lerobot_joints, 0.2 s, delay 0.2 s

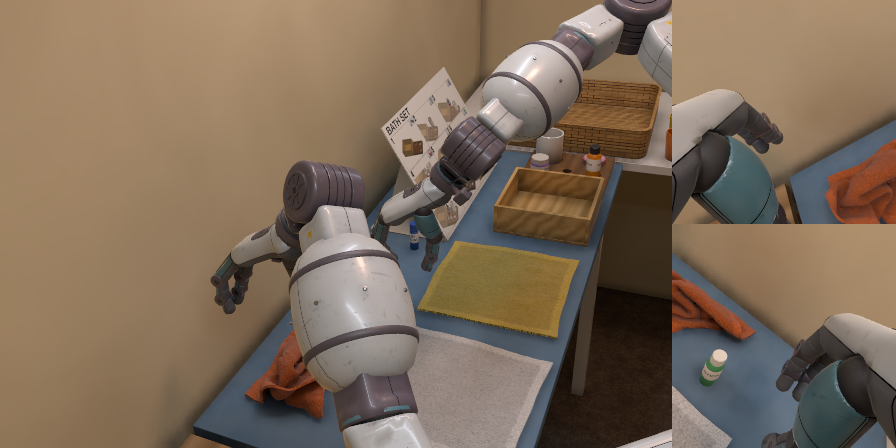R joints -19 137 56 119 71 -57 76, 726 -114 949, -1 0 -100, 99 10 -1, 48, tips 22 24 153, 30 92 154, 6 92 155. L joints 109 39 -48 100 52 -98 44, 837 185 1034, 0 0 -100, -100 0 0, 119, tips 22 14 152, 30 -130 154, 6 -130 154. Torso joints 299. Camera 343 943 1693, 38 -77 -50, -91 -40 -8
{"right_j1.pos": -19.3, "right_j2.pos": 137.1, "right_j3.pos": 55.7, "right_j4.pos": 119.2, "right_j5.pos": 71.5, "right_j6.pos": -57.2, "right_j7.pos": 76.5, "right_grip.pos": 40, "right_thumb_x.pos": 21.7, "right_thumb_y.pos": 23.8, "right_thumb_z.pos": 153.0, "right_index_x.pos": 30.4, "right_index_y.pos": 92.1, "right_index_z.pos": 154.4, "right_middle_x.pos": 5.9, "right_middle_y.pos": 92.0, "right_middle_z.pos": 154.6, "left_j1.pos": 109.0, "left_j2.pos": 38.7, "left_j3.pos": -47.8, "left_j4.pos": 100.5, "left_j5.pos": 51.9, "left_j6.pos": -98.4, "left_j7.pos": 43.6, "left_grip.pos": 100, "left_thumb_x.pos": 21.5, "left_thumb_y.pos": 13.6, "left_thumb_z.pos": 151.9, "left_index_x.pos": 29.9, "left_index_y.pos": -129.6, "left_index_z.pos": 153.6, "left_middle_x.pos": 5.8, "left_middle_y.pos": -130.1, "left_middle_z.pos": 154.5, "t1.pos": 299.4}

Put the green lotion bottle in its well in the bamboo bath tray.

{"right_j1.pos": -30.0, "right_j2.pos": 145.2, "right_j3.pos": 66.6, "right_j4.pos": 110.4, "right_j5.pos": 70.3, "right_j6.pos": -60.4, "right_j7.pos": 74.1, "right_grip.pos": 40, "right_thumb_x.pos": 21.7, "right_thumb_y.pos": 23.9, "right_thumb_z.pos": 153.0, "right_index_x.pos": 30.3, "right_index_y.pos": 91.3, "right_index_z.pos": 154.3, "right_middle_x.pos": 5.9, "right_middle_y.pos": 92.1, "right_middle_z.pos": 154.5, "left_j1.pos": 108.9, "left_j2.pos": 38.7, "left_j3.pos": -47.8, "left_j4.pos": 100.5, "left_j5.pos": 52.0, "left_j6.pos": -98.3, "left_j7.pos": 43.6, "left_grip.pos": 100, "left_thumb_x.pos": 21.5, "left_thumb_y.pos": 13.6, "left_thumb_z.pos": 151.9, "left_index_x.pos": 29.9, "left_index_y.pos": -129.6, "left_index_z.pos": 153.6, "left_middle_x.pos": 5.8, "left_middle_y.pos": -130.1, "left_middle_z.pos": 154.5, "t1.pos": 299.7}
